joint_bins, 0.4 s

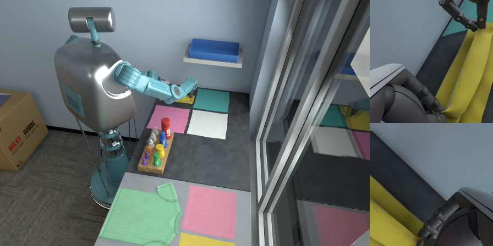R joints 50 15 -45 45 53 -39 -20, 630 -165 36, 5 3 -100, 86 50 6, 0, tips 15 30 124, 21 44 123, 6 42 123. L joints 37 0 -55 70 -7 -66 58, 527 -3 36, 5 0 -100, -100 -1 -5, 0, tips 16 -33 123, 21 -45 124, 4 -43 124. Torso joints 359. Base. Camera -591 -1135 1193, 56 47 -68, 66 -75 2

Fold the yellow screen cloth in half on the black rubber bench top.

114 139 143 166 118 135 136 0 128 128 128 128 128 128 128 128 128 127 140 122 157 110 124 139 0 128 128 128 128 128 128 128 128 128 128 128 128 128
